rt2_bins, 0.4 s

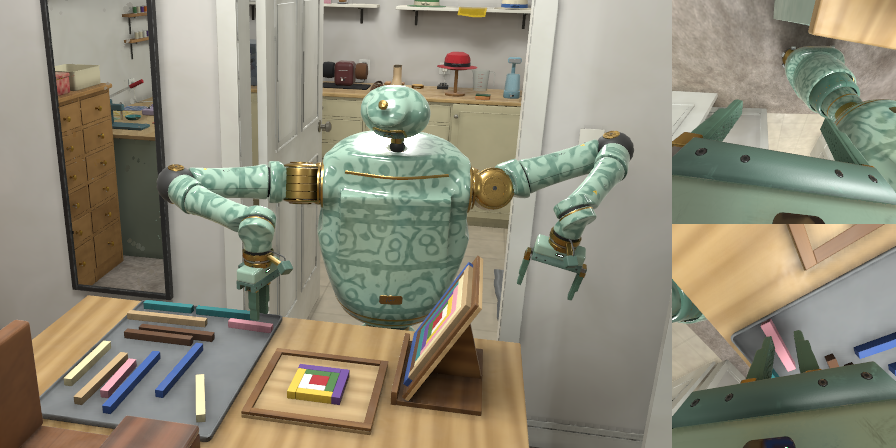R 365 -308 66, 0 0 -100, 92 -39 0, 28. L 259 361 111, -22 -15 -96, -21 -96 20, 110. Base. Camera 1842 -63 806, -94 -5 -33, -6 100 2

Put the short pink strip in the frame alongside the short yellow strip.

0 109 112 107 127 128 164 189 128 128 128 128 128 128 0 128 128 128
